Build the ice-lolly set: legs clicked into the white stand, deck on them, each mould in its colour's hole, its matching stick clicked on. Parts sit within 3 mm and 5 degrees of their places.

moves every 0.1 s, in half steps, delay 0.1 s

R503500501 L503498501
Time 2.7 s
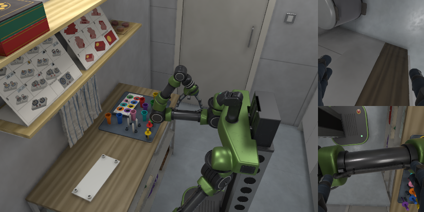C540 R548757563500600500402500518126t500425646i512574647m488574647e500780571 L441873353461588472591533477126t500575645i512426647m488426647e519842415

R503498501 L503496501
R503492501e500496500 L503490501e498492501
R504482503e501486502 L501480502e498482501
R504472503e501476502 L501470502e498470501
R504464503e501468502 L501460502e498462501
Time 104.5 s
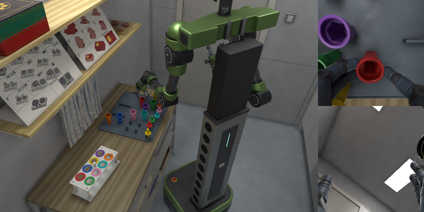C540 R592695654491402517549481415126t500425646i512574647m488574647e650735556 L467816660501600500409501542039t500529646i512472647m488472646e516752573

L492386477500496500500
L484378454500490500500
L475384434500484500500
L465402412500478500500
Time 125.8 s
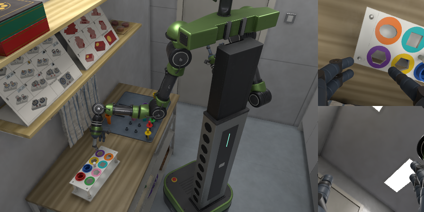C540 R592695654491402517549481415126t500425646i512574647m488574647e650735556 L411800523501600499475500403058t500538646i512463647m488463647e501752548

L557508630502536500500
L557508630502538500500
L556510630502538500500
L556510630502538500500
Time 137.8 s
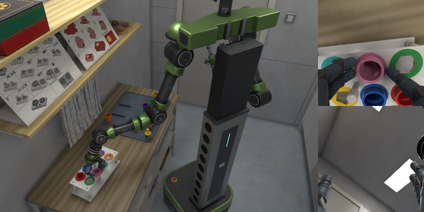C540 R592695653491402517549481415126t500425646i512574647m488574647e650735556 L411811480502600501440502420051t500535646i512467647m488467647e496749534

L514436532500506500500t500504500
L527436557500512500500t500503500
L539454589500520500500
L549476611500526500500
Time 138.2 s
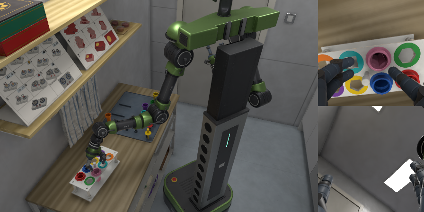C540 R592695653491402517549481415126t500425646i512574647m488574647e650735556 L413801485501600500437501423058t500538646i512464647m488464647e499751537

L554494625500530500500
L555500628502530501500
L555502628502530501500
L557502626502530500500
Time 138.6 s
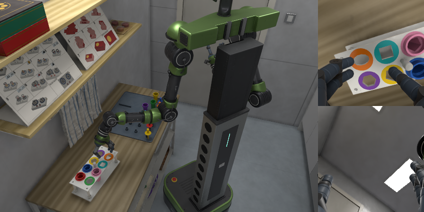C540 R592695654491402517549481415126t500425646i512574647m488574647e650735556 L422800506501600500424501435058t500538646i512463647m488463647e513754545

L557502626502530500500
L555502627502530500500
L555502628502528500500
L555502628502524500500
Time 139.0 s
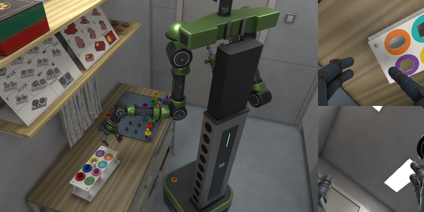C540 R592695654491402517549481415126t500425646i512574647m488574647e650735556 L431800528501600500414501449058t500538646i512463647m488463647e529755550

L555502628502512500500
L555502627502498501500
L555502627502490501500
L555502627
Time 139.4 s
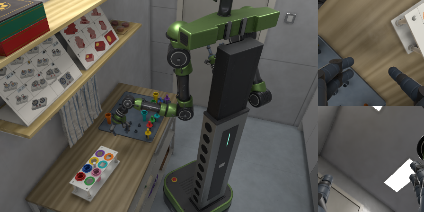C540 R593695654491402517549481415126t500425646i512574647m488574647e650735556 L441801550501600500411501454058t500538646i512463647m488463647e540754549

L555502627502502500500
L555504627500512500500
L555504627502522500500
L553504627502530500500
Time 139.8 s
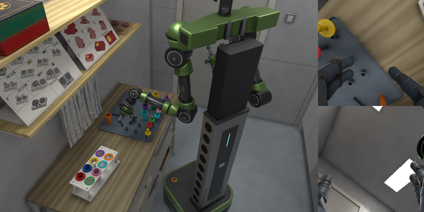C540 R593695654491402517549481415126t500425646i512574647m488574647e650735556 L450801572500600500410500456058t500538646i512463647m488463647e543753542

L552502623501538498500
L547502614501542498500
L542502601501546498500
L537502588502548500500
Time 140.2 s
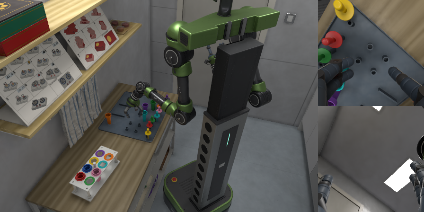C540 R593695654491402517549481415126t500425646i512574647m488574647e650735556 L459801592500600500403500476058t500538646i512463647m488463647e539753538

L533500580502548500500
L535500582502548500500
L540500593502544500500
L546502608502542500500
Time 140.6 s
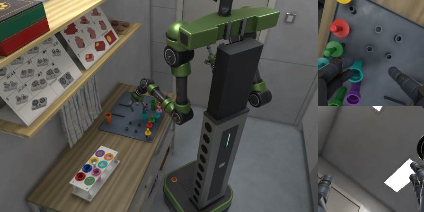C540 R593695654491402517549481415126t500425646i512574647m488574647e650735556 L465802606500600500400500504058t500538646i512463647m488463647e535754538

L551502619502536500500
L552502625502534500500
L555502627500530500500
L555502627500530500500
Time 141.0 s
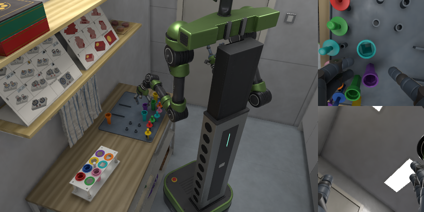C540 R593695654491402517549481415126t500425646i512574647m488574647e650735556 L473802627500600500403500526058t500538646i512463647m488463647e528755544

L555502627502530500500
L555502627502530500500
L555502627502530500500
L555500627500530500500
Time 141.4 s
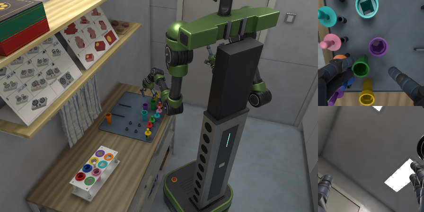C540 R593695654491402517549481415126t500425646i512574647m488574647e650735556 L483803651500600500411500545058t500538646i512463647m488463647e522754561

L554502625502528500500
L553506621502528500500
L543518598501522498500
L532526570502518500500
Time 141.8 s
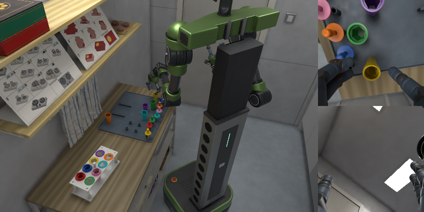C540 R593695654491402517549481415126t500425646i512574647m488574647e650735556 L491804670500600500418500557058t500538646i512463647m488463647e521752573

L518522537
L508512515502504500500
hold
hold
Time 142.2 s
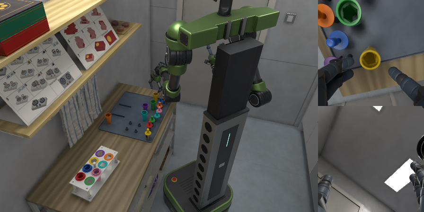C540 R593695654491402517549481415126t500425646i512574647m488574647e650735556 L495807677500600500422500562058t500538646i512463647m488463647e521750581

L500498498
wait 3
L499498496
hold
hold
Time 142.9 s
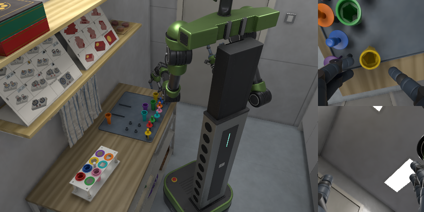C540 R593695654491402517549481415126t500425646i512574647m488574647e650735556 L494807677500600500422500562058t500538646i512463647m488463647e521750581

hold
L501502498500494500500
L501504498500488500500
L501506498500482500500
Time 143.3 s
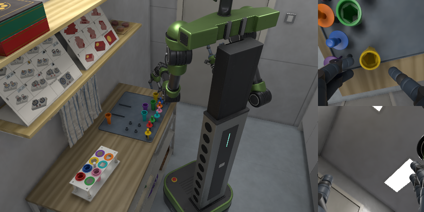C540 R593695654491402517549481415126t500425646i512574647m488574647e650735556 L494808677500600500421500561058t500538646i512463647m488463647e521750581

L500506498500478500500
L500506498500478500500
L500506498500476500500
L501506496500478500500
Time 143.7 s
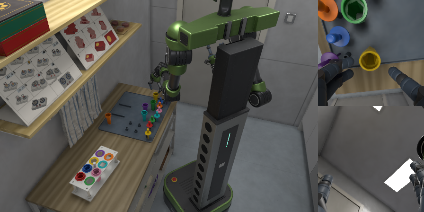C540 R593695654491402517549481415126t500425646i512574647m488574647e650735556 L494809677500600500413500549058t500538646i512463647m488463647e521749583

L501508496500476500500
L501508498500478500500
L501506498500476502500
L501506498500478502500
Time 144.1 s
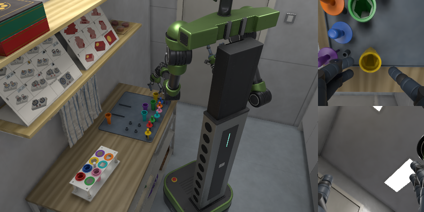C540 R593695654491402517549481415126t500425646i512574647m488574647e650735556 L494810677500600500407500537058t500538646i512463647m488463647e521748585

L501508498500478500500i500501500
L500520498500482500500t500496500i500503500m500503500
L500530498500486500500t500497500i500502500m500502500
L501536498t500496500i500503500m500503500
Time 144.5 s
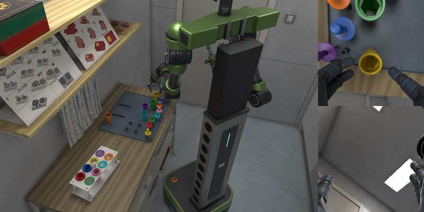C540 R593695654491402517549481415126t500425646i512574647m488574647e650735556 L494813677500600500404500526055t500537646i512465647m488464647e521748586

L501534498t500499500i500501500m500501500
L501524498
Lt500501500
hold
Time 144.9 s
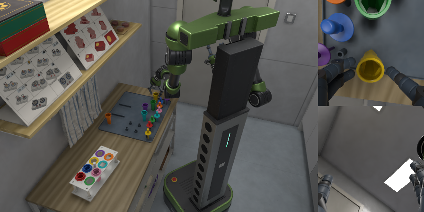C540 R593695654491402517549481415126t500425646i512574647m488574647e650735556 L495818677500600500403500524052t500535646i512466647m488466647e521747588

Lt500495500i500505500m500504500
Lm500505500
Lt500495500i500505500m500505500
Lt500495500i500506500m500505500
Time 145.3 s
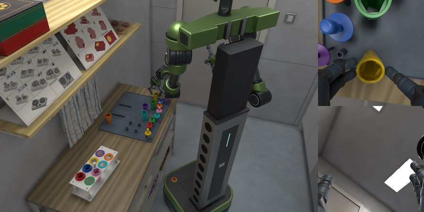C540 R593695654491402517549481415126t500425646i512574647m488574647e650735556 L495818677500600500403500524045t500531646i512469647m488469647e521747588

Lt500494500i500506500m500505500
Lt500499500i500501500m500505500
Lt500499500i500502500m500501500
Lt500495498i500504498m500502499
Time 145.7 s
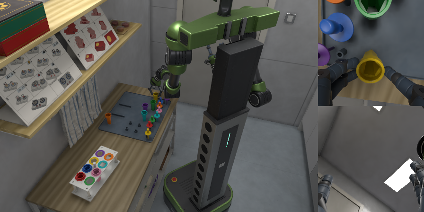C540 R593695654491402517549481415126t500425646i512574647m488574647e650735556 L495818677500600500403500524040t500530646i512472647m488472647e521747588

Lt500493498i500505498m500502499
Lm500503499
Lt500495499i500505499m500504499
hold
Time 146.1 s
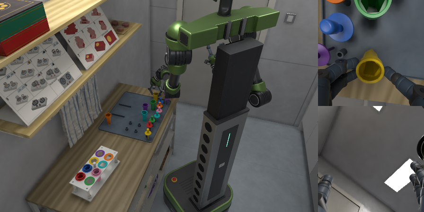C540 R593695654491402517549481415126t500425646i512574647m488574647e650735556 L495818677500600500403500524039t500528645i512472647m488472647e521747588

hold
L500472498
L499442496
L496406491
